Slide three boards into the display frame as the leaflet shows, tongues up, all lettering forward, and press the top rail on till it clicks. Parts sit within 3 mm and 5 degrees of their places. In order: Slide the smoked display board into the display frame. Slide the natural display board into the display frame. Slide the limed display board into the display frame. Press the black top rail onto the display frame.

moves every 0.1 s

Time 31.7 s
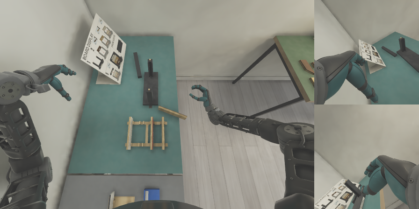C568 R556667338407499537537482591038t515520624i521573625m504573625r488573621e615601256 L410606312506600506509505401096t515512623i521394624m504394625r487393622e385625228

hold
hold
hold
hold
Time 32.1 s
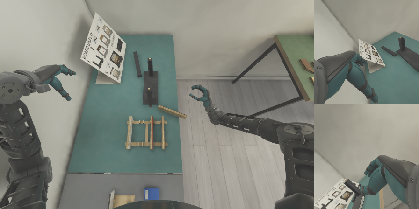C568 R556667337407499537537482591038t515520624i521573625m504573625r488573621e615601256 L410606311505600505509505401096t515512623i521394624m504394625r487393622e385625228

hold
hold
R498500497496503501500t500503500i500498500m500499500r500499500
R496499495493506503500t501512498i500493499m500496499
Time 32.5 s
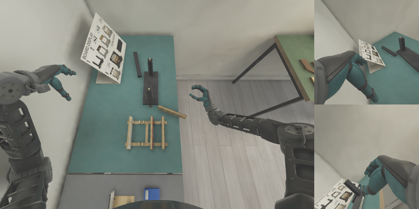C568 R556667337408499539539484591037t515521624i521572625m504573625r488573621e616600255 L410606311505600506509505401096t515512623i521394624m504394625r487393622e385625228

R494498493490509504500t500506499i500496499m500498499
R492499491487510504500t500498500i500501500m501500500
R491498491486511504500m500501501
R492498491487511505500
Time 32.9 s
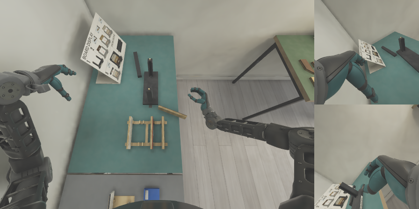C568 R553666334414501550550501586031t515525624i521570625m504571625r488572621e621598251 L410606311506600506509505401096t515512623i521394624m504394625r487393622e385625228

R492498491487511505500
R492498491486511505500
R492498491486512505500
R492498492487512504500e501495502
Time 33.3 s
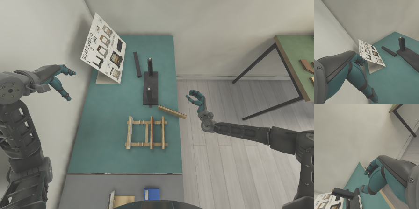C568 R550666330425509565565524572034t515522624i521571625m504571626r488572621e623597249 L410606311506600506509505401096t515512623i521394624m504394625r487393622e385625228

R491498492487511504500
R491497493486511505500
R492498492486511505500
R492498491486511505500
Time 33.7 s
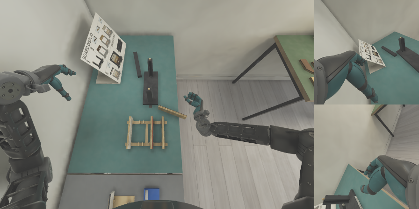C568 R547665326436519575574542553034t515522624i521571625m504571626r488572621e623595250 L410606311506600506509505401096t515512623i521394624m504394625r487393622e385625228

R491497492486512505500
R491497493486512505500
R491498493487511505500
R492498493487511505500
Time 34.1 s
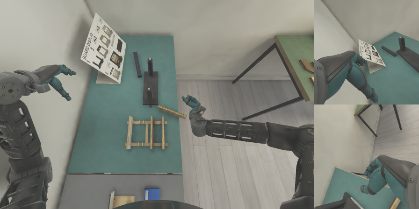C568 R543665323448531580577556529034t515522624i521571625m504571626r488572621e621595253 L410606311505600506509505401096t515512623i521394624m504394625r487393622e385625228

R492498493486511505500
R492498494486511505500
R493499495486511506500
R493499496486511506500
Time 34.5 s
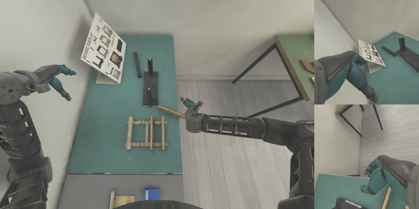C568 R540665320458544580575566503034t515522624i521571625m504571626r488572621e618594257 L410606311505600506509505401096t515512623i521394624m504394625r487393622e385625228

R494499496487511506500
R494500496487510507500
R494500497486510508500
R495500497486510508500
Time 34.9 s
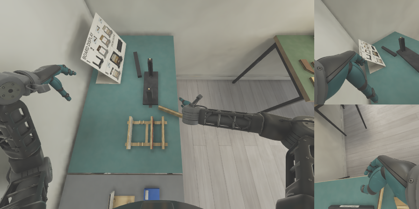C568 R538665318466556575566571477034t515522624i521571625m504571626r488572621e615594260 L410606311505600506509505401096t515512623i521394624m504394625r487393622e385625228

R495500497487510507500
R494501497487510507500
R494501497486511508500
R495500497486511508500
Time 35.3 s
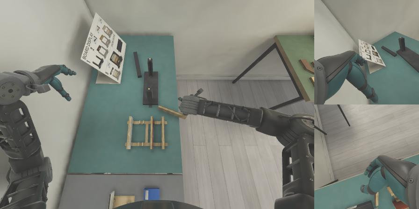C568 R536665316470567568552571453034t515522624i521571625m504571626r488572621e613594262 L410606311505600506509505401096t515512623i521394624m504394625r487393622e385625228

R495500497487510507500
R495501497487510507500
R495501497487510508500
R495500497487510508500
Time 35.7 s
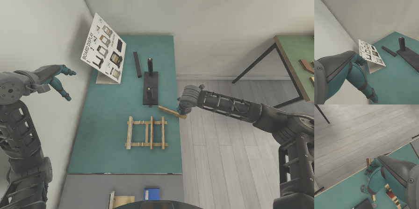C568 R533666314472577558536564432034t515522624i521571625m504571626r488572621e611595263 L410606311505600506509505401096t515512623i521394624m504394625r487393622e385625228

R495500497486510507500
R495501497486510507500
R495501498487510508500
R496501497487510508500
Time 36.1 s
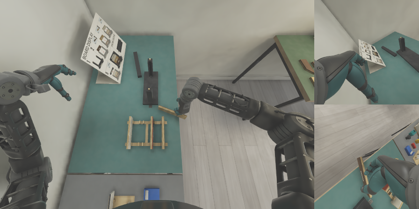C568 R531666313471584546517551416034t515522624i521571625m504571626r488572621e609597263 L410606311505600506509505401096t515512623i521394624m504394625r487393622e385625228

R496501497487510507500e497502501
R496501497487510507500e497502501
R495501497487511508500
R496502497486511508500
